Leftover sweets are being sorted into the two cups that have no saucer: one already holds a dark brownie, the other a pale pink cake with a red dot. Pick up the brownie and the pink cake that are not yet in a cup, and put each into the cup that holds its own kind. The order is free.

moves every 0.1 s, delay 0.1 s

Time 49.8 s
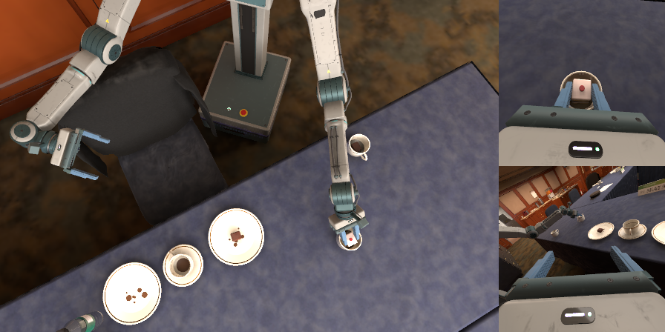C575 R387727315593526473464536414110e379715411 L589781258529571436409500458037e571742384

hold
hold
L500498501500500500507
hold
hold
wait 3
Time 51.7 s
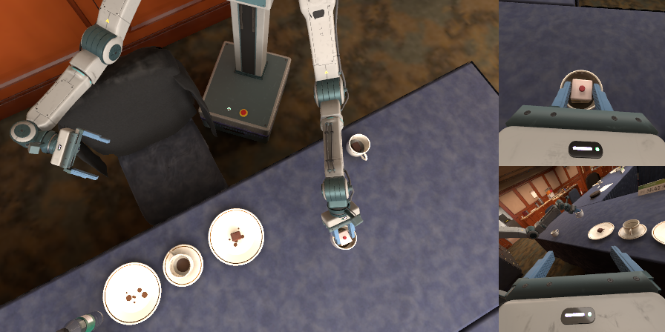C575 R387727315592526473464536414110e379715411 L577766258528571436409500459042e567743383

L429499508501503501500
L429501508
L429502507501502501500
L429502507501502501500
L430502507502503500500
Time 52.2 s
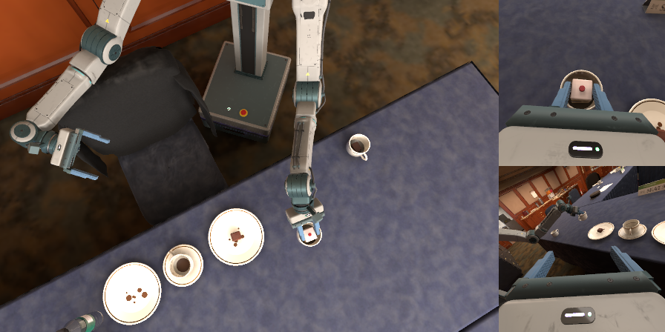C575 R387727315593526473464536414110e379715411 L548766261525573436407500463042e549747383

L430504507501503500500
L430506507501503500500
L430509507501502501500
L431511507501502501500
L432514508501502501500
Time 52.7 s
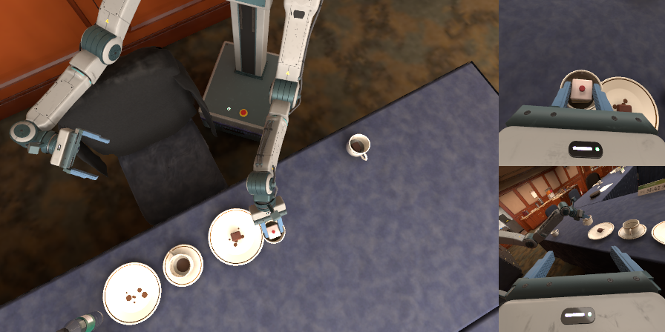C575 R387727315593526473464536414110e379715411 L518769263523574437406500466042e528746384

L437516507501502501500
L443517507501502501500
L456516505
L467514505
L480509503
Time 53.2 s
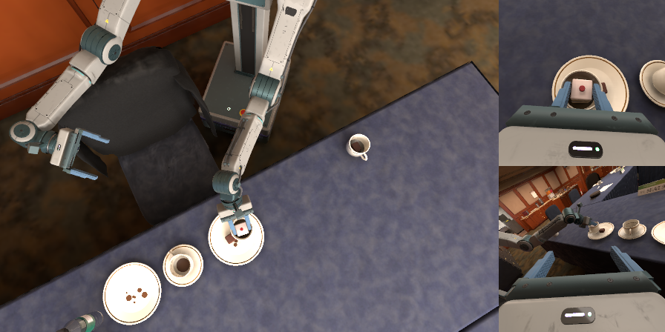C575 R386727316593526473464536414110e379715411 L491777266521576438405500468042e512741385

L488505503
L494502502
hold
hold
hold
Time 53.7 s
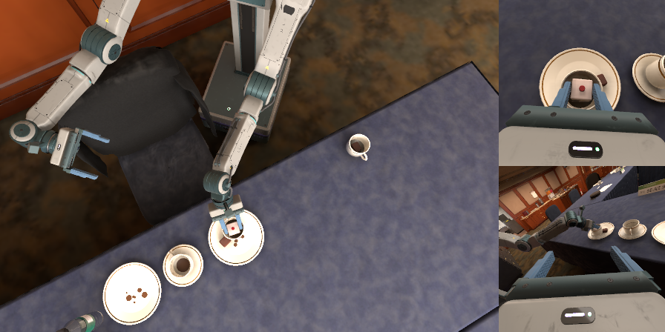C575 R386727316593526473464536414110e379715411 L485779266520575437405500468042e508739385

L501501501500500500504
hold
L501497501
L501491501
L501485501
L501479501
